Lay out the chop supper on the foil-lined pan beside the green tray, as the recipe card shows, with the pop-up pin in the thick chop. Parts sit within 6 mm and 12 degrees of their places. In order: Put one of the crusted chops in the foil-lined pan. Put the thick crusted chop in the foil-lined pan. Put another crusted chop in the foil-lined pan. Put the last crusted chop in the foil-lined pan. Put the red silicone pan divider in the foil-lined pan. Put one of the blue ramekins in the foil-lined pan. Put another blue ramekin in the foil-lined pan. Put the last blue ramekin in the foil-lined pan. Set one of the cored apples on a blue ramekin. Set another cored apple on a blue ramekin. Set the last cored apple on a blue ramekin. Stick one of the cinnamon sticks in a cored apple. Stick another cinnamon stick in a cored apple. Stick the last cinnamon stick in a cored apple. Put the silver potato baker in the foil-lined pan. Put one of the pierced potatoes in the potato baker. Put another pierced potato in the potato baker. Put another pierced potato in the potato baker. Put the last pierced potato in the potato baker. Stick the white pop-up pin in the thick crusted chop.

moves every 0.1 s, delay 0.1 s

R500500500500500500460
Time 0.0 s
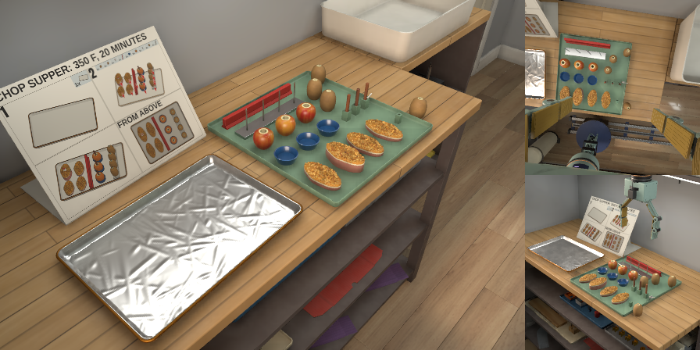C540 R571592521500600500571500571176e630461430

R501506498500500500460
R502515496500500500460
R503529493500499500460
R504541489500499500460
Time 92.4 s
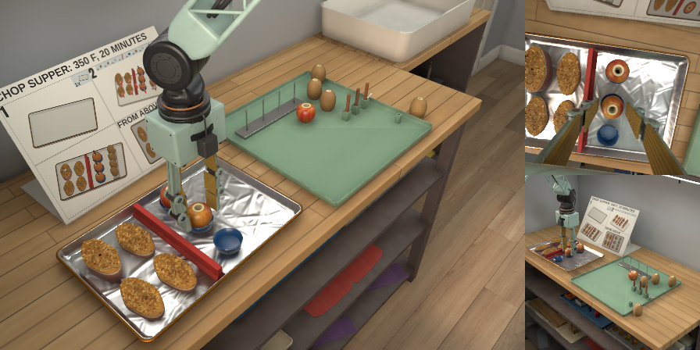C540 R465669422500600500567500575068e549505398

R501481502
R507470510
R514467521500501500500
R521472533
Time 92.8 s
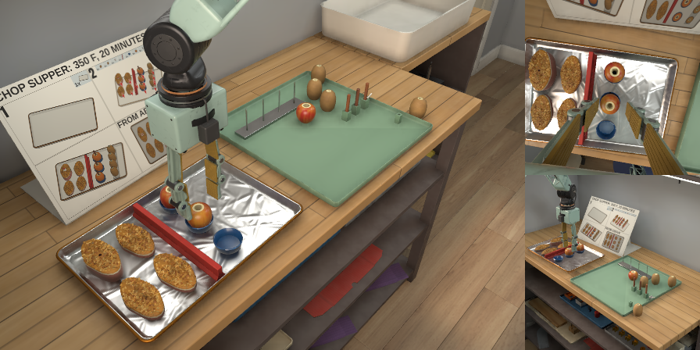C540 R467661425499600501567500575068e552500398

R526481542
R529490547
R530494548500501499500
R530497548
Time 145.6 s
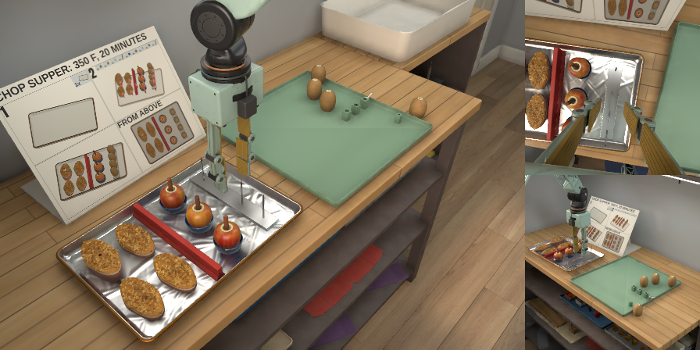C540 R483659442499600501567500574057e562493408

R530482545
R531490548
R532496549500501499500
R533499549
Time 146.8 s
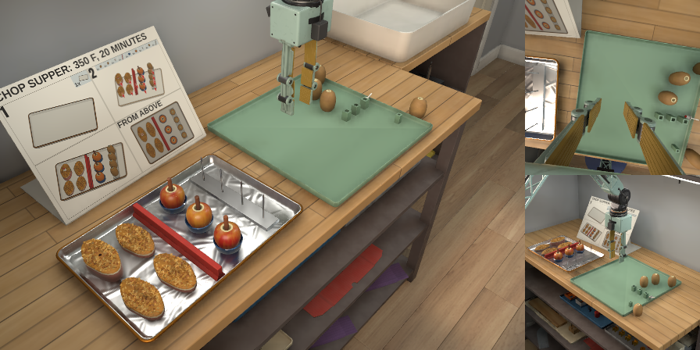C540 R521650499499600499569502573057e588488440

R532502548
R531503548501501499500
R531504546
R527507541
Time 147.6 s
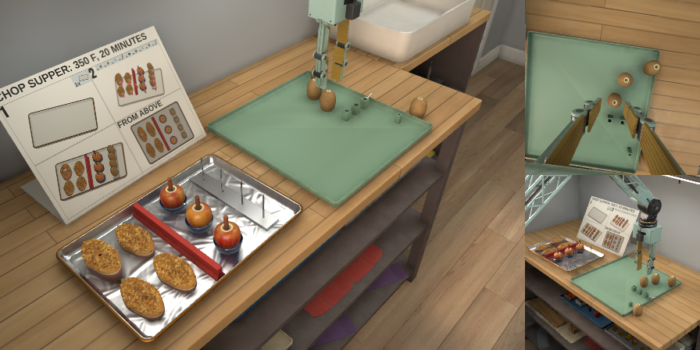C540 R544654533499600498570501571057e600496461

R499506499
hold
hold
R500508499
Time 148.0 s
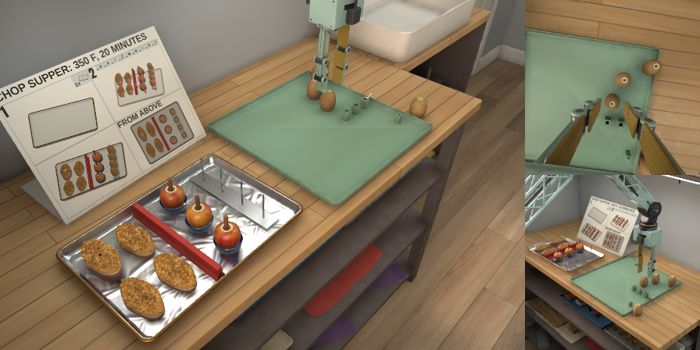C540 R544657533500600500570500571057e599497461

R500517498
R500526499
R499526500
R500521500
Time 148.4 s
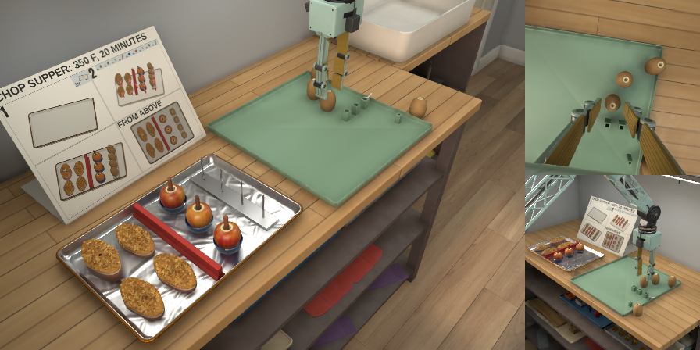C540 R544663533500600500570500571057e598500463

R500514500
R500505500501501501500
hold
hold
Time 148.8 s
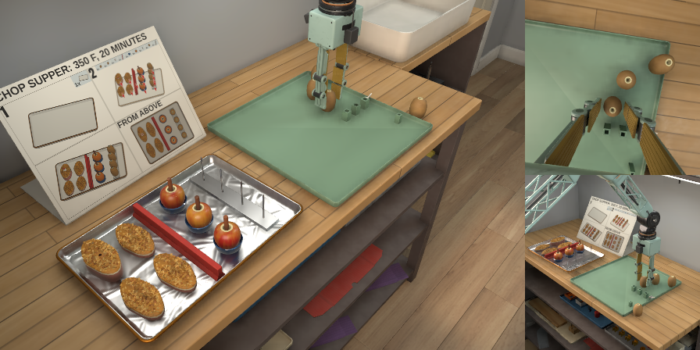C540 R544669533500600500570500571057e596503465

hold
R500500500500500500480
R500500500
hold
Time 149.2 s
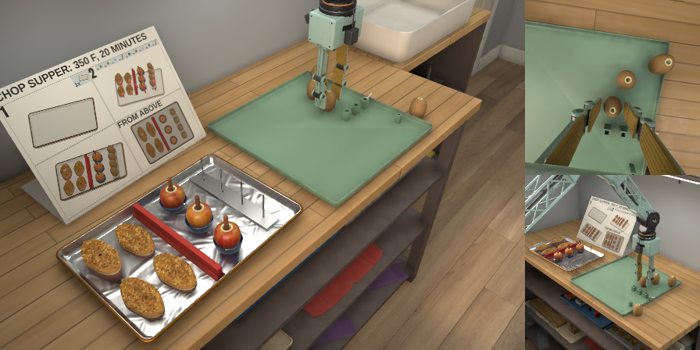C540 R544669533500600500571500571057e596503465

hold
hold
hold
R500499500500500500492
R498492497
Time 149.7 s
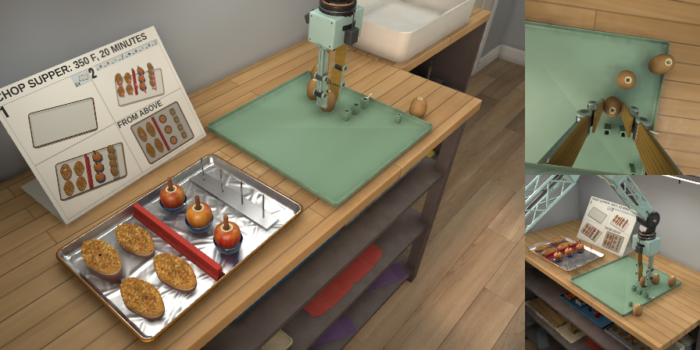C540 R544669533500600500571500571044e596503465

R493485493
R482481482500499500500
R471482472500499499500
R463484464
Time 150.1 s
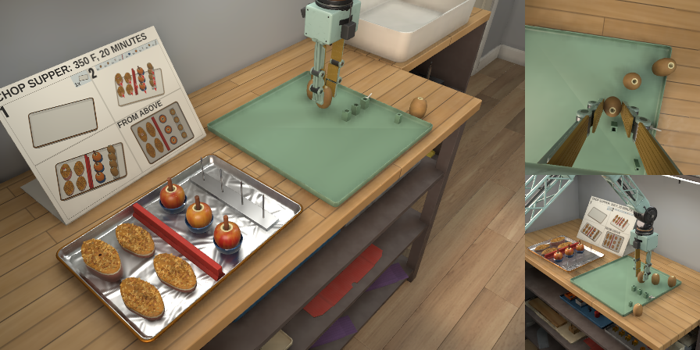C540 R539663528499600500570501571044e596500461

R460485462
R460486461499499500500
R460487461
R460487461499499501500
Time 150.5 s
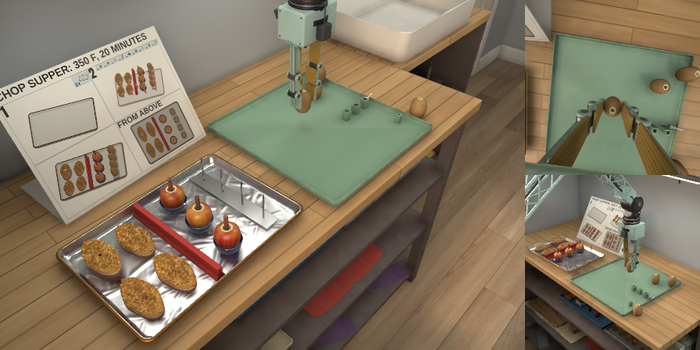C540 R523657513501600501570499572044e587496450

R460488461499499501500
R460488460
R459488460
R459488461499499501500
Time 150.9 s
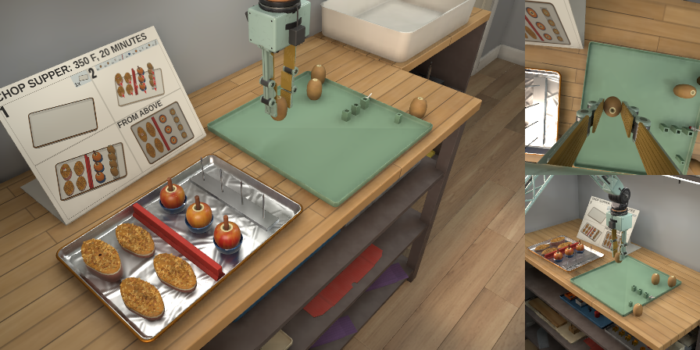C540 R506652496500600501569499572043e579495439

R460489461
R460489461499499501500
R459489460
R459490460499499501500
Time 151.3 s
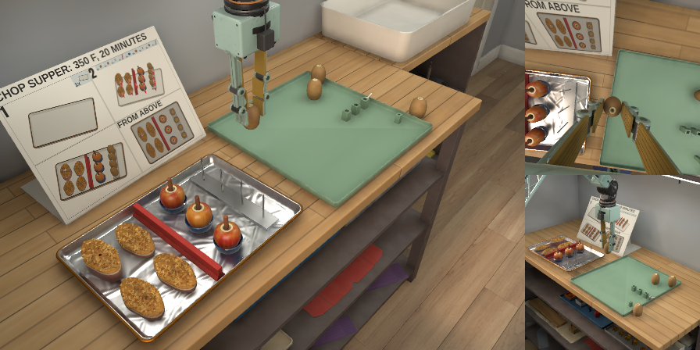C540 R490648480501600501568499573044e571495429

R460491461
R461492462
R463494464
R468497469499499501500
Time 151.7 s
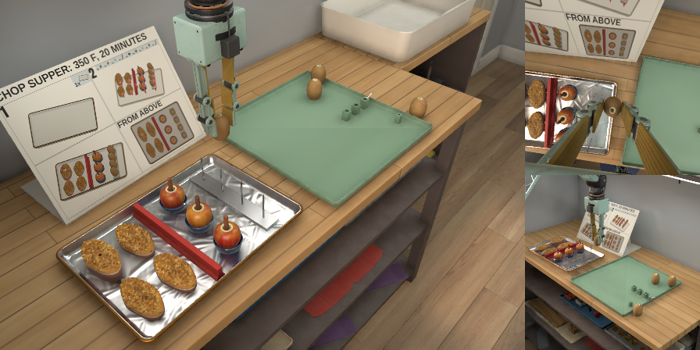C540 R473644464501600501568499574044e563497419

R475501476
R486506486
R495510495
R500507500
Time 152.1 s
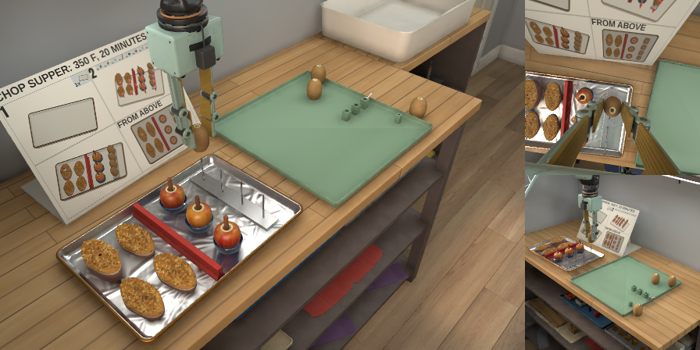C540 R464645456501600501567499574043e557501414

hold
hold
R500500500
hold
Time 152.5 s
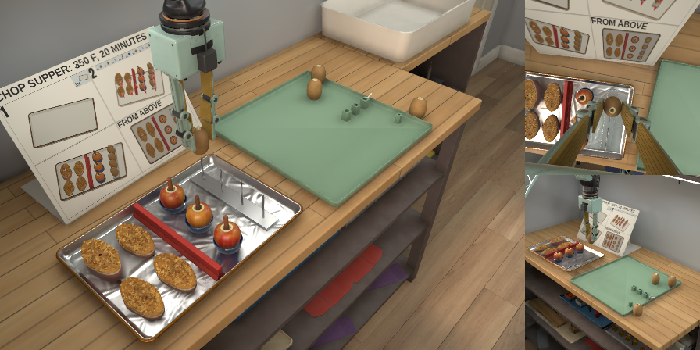C540 R464646456500600500567500574043e557502414

hold
R500506500
R501513500
R501518500
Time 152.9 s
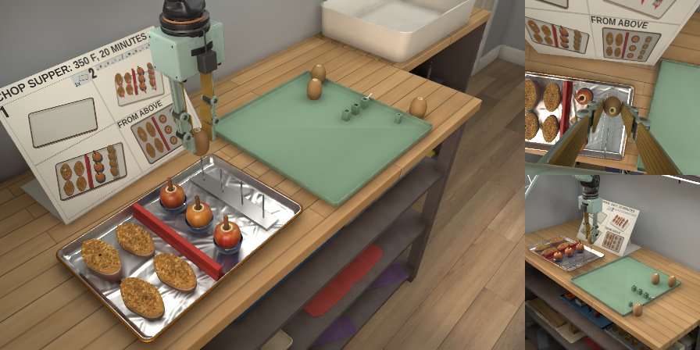C540 R464648456500600500567500574043e557502414

R500518500
R499521500
R500526500
R500528500
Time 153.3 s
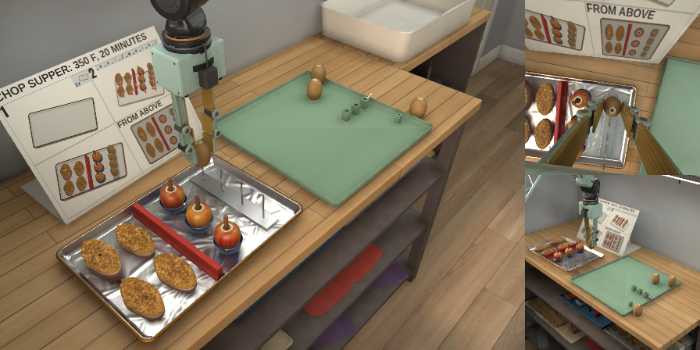C540 R464656456500600500567500574043e554506415

R500526500
R500521500
R500514500
hold
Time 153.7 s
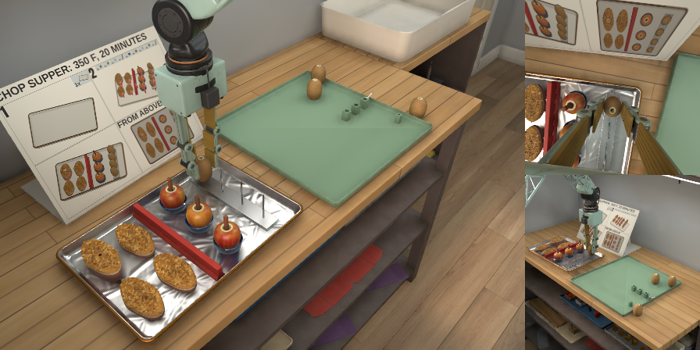C540 R464666456500600500567500574043e551511417

hold
R500500500
hold
hold
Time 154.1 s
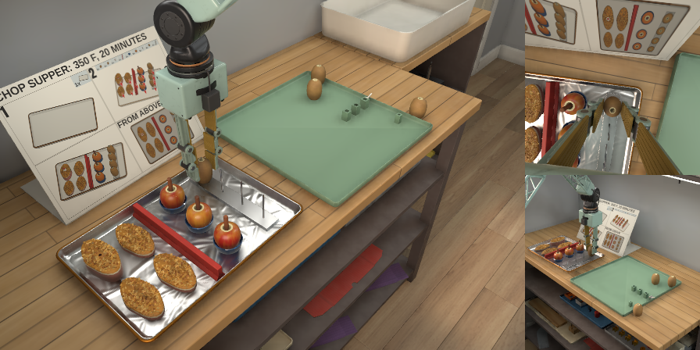C540 R464667456500600500567500574044e551512417

hold
R500500500500500500514
hold
hold
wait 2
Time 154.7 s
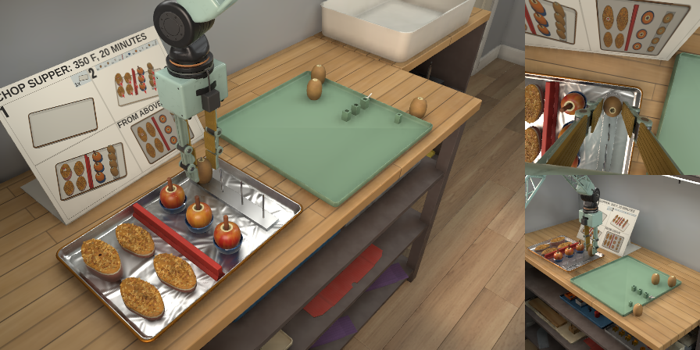C540 R464667456500600500567500574054e550512417

hold
R500495500
R500485500
R503472502
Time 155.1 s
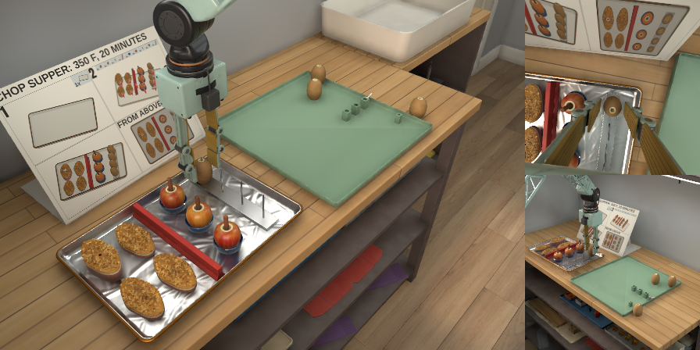C540 R464666456500600500567500574058e551512417

R507462508
R515463519
R524473533500501500500
R532486543
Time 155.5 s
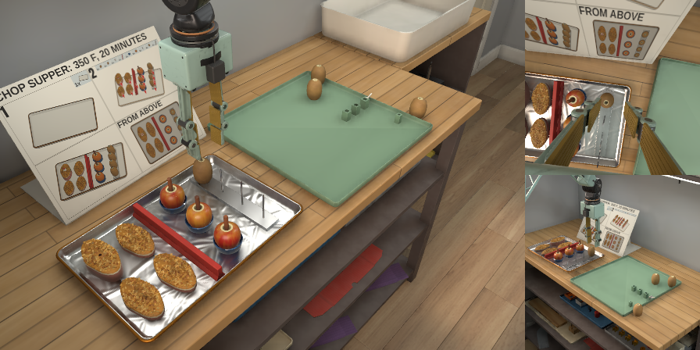C540 R468652461499600501567500574058e557504417

R535493547
R536497546
R536500546500501499500
R535501547
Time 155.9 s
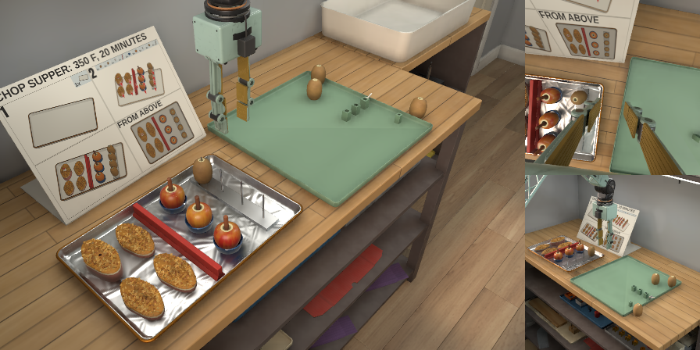C540 R483649480499600500568501574058e566499427

R536501547
R536501547501501499500
R536501547
R535501547
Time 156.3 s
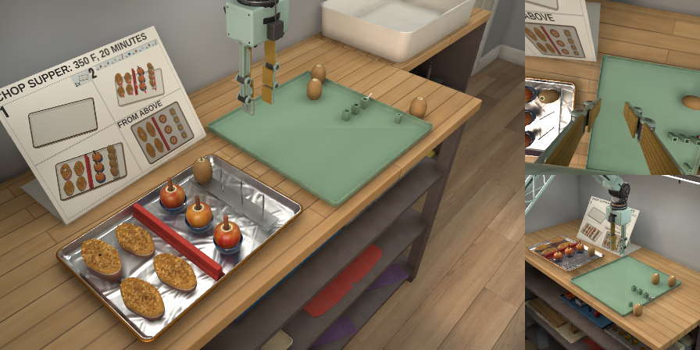C540 R498649499499600499569501573058e574498438

R535501546
R536501546501501499500
R536502547
R535502547501501499500
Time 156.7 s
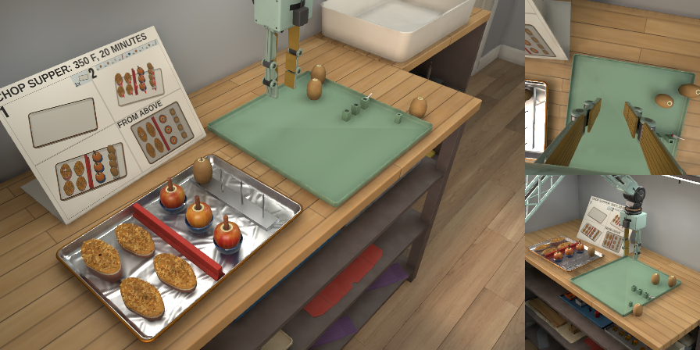C540 R513650518499600499569501572058e583499449

R535502547
R535503546
R534504545501501499500
R530506539
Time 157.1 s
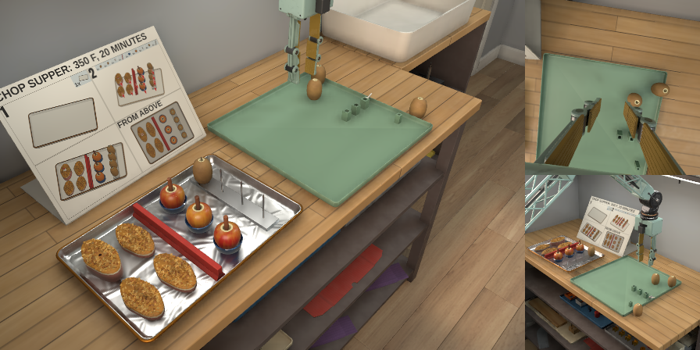C540 R527651537499600499570501572058e591503460

R524510532
R516512521
R507512510
R501510502502501500500
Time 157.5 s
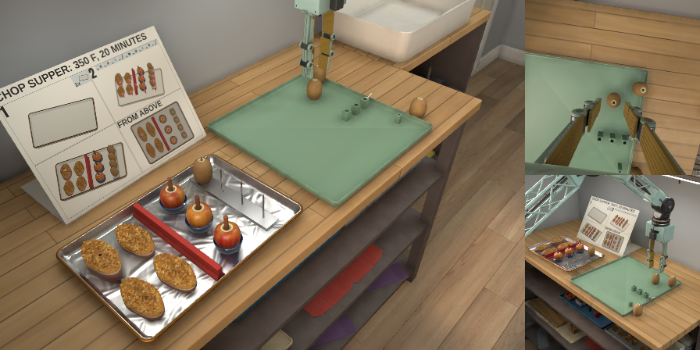C540 R536655549500600499570501571058e596508469

hold
hold
hold
hold
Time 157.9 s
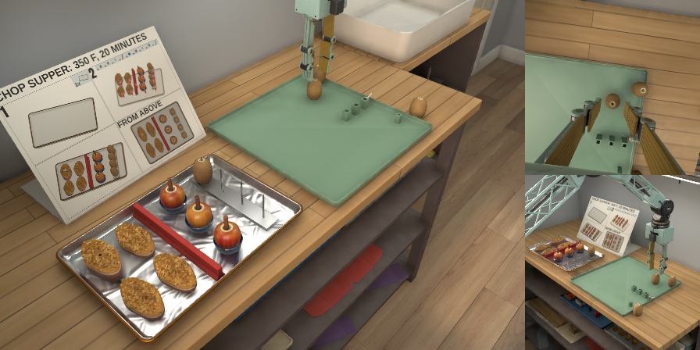C540 R536657549499600500571500571058e595508469

hold
R500509501
R499518501
R499526501
R499525500
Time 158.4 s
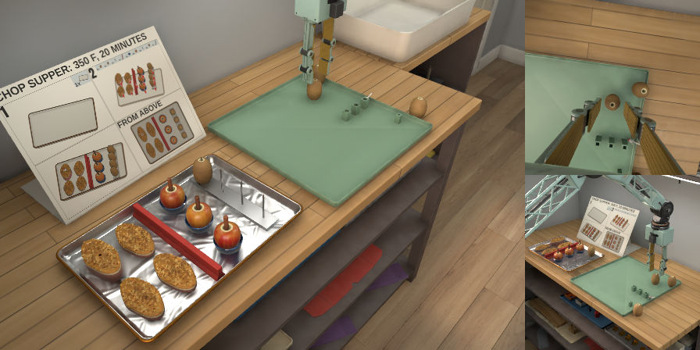C540 R536660549500600500571500571058e595510470

R500520500
R500515500
R501506500
hold
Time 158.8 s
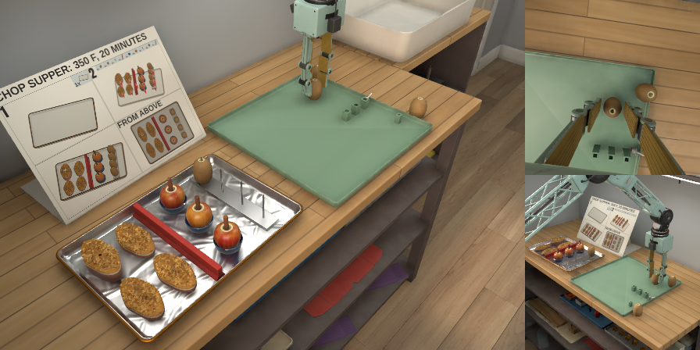C540 R536669549500600500571500571058e593515472

R500500500
hold
R500500500500499500479
hold
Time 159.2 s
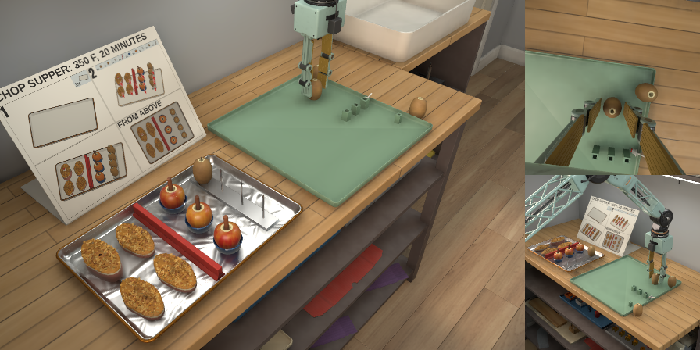C540 R536669549500600500571500571058e593515472

hold
hold
R499499499
R498492497500500500492
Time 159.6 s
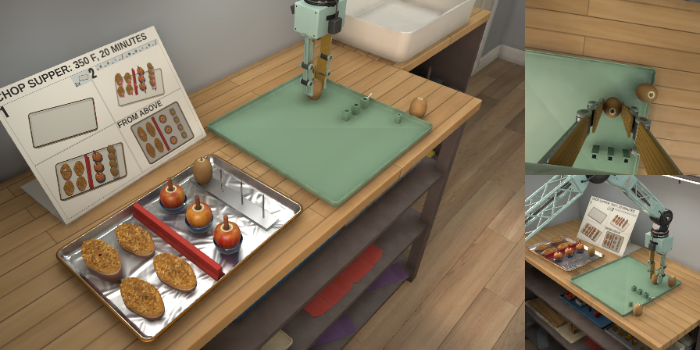C540 R536669549500600500570500571044e593515472

R495485492
R488481479
R481483466500500499500
R475485457
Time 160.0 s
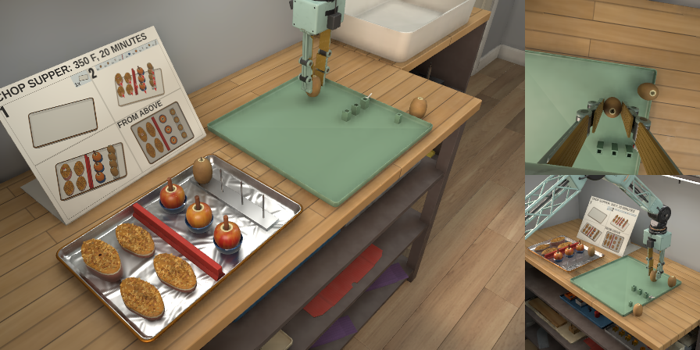C540 R534665545499600500570501571044e593511469

R473486454
R472488452499499499500
R472487452498499500500
R473487452498499500500
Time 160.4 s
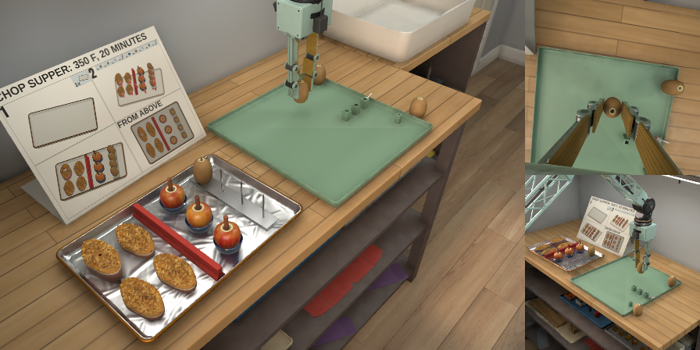C540 R523659527500600502570499572044e586503456

R473488452
R472489452
R472489452498499500500
R473489452
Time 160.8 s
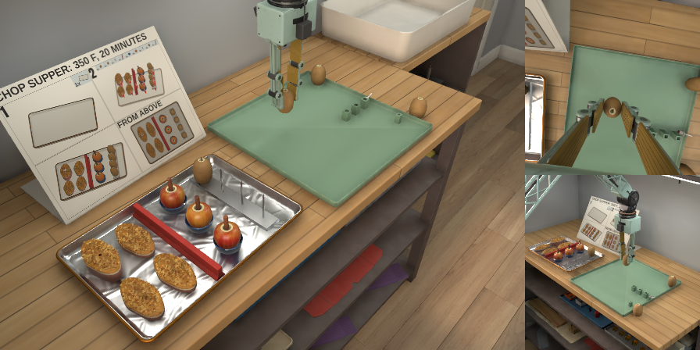C540 R511654507500600501569499572044e581497444

R473490452
R472490452499499500500
R472489452
R472490452
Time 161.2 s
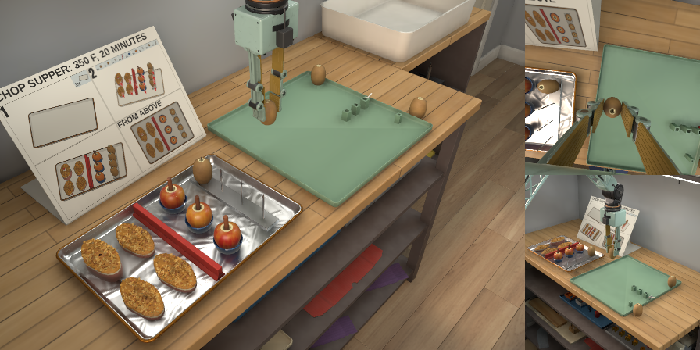C540 R500650487500600501568499573044e576493432

R473490452
R472491452
R472491452499499501500
R473493454
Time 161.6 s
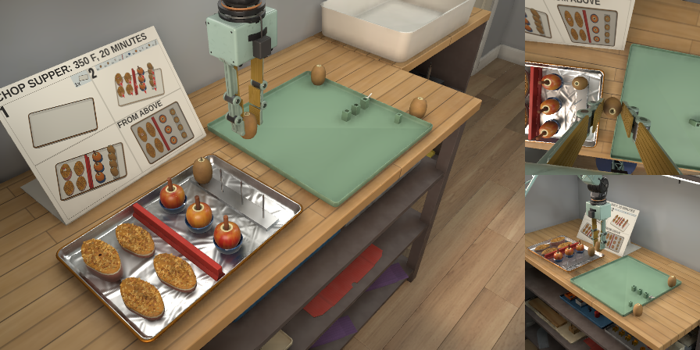C540 R488646467501600501568499573044e570491420

R475495457
R479498463
R484501471498499500500
R491506484
